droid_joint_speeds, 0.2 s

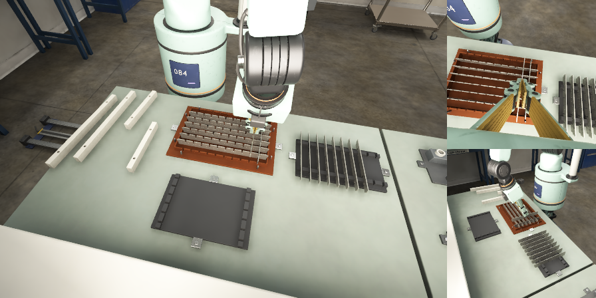R joints -31 41 124 20 39 12, 424 323 79, -42 0 -91, 0 100 0, 1. Torso joints 198. Camera 909 311 581, -60 -10 -79, -20 98 3

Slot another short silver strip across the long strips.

[0.00, 0.02, 0.00, 0.01, -0.02, -0.01, 1.00, 0.000]
